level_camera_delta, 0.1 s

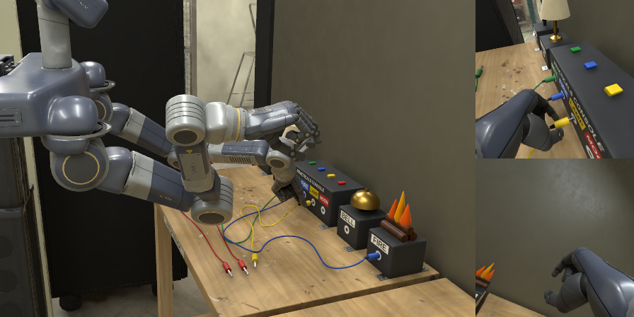R 135 289 900, 70 69 15, 68 -72 14, 15, tips 15 26 124, 15 68 125, 6 44 74, -10 40 66, -21 39 60. L 205 630 1411, 52 85 0, 32 -20 -93, 6, tips 14 -33 124, 16 -62 125, 7 -45 63, -10 -43 57, -22 -42 51. Base. Camera 676, 1 33 94, 100 -2 0

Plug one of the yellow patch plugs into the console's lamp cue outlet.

R499500500500500500499t500500500i500500500m500499500r500500500l500500500 L490502497500500500502t500502500i500500500m500500501r500500500l500500500 B500500500
